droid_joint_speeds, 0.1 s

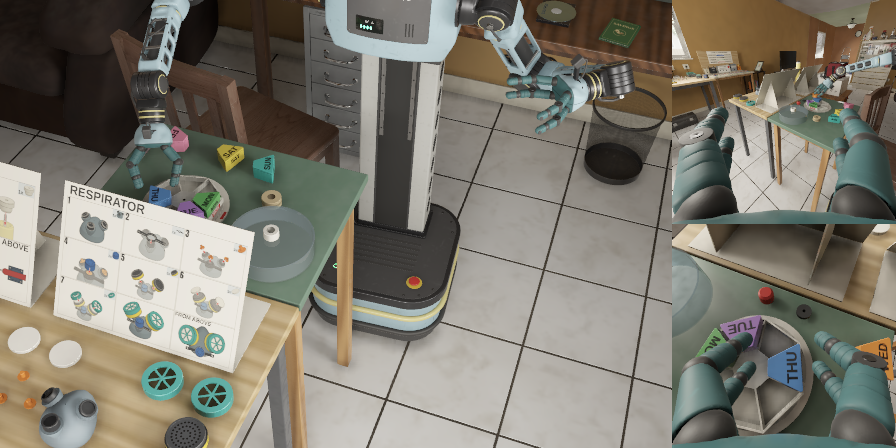R joints 14 84 -34 95 95 -32 71, 525 -440 98, 60 22 -76, 34 -94 0, 64, tips 19 -40 131, 19 40 131, -19 41 131, -19 -41 131. L joints -25 18 67 125 127 -96 33, 290 349 312, 58 -81 -7, -81 -58 -2, 112, tips 19 66 131, 19 -66 131, -19 -66 131, -19 66 131. Torso joints 679. Base. Camera 1819 370 1451, -67 -20 -71, -28 96 0

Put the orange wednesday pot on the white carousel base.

[0.22, -0.25, 0.14, -0.52, 0.22, -0.40, -0.43, 0.36, 0.000, -0.051, 0.000, 0.000, 0.048, 0.000, 0.000, 0.041, 0.000, 0.000, -0.040, 0.001, 0.00, 0.00, 0.00, 0.00, 0.00, 0.00, 0.00, 0.00, 0.000, 0.000, 0.000, 0.000, 0.000, 0.000, 0.000, 0.000, 0.000, 0.000, 0.000, 0.000, 0.000, 0.000, 0.000, 0.00]
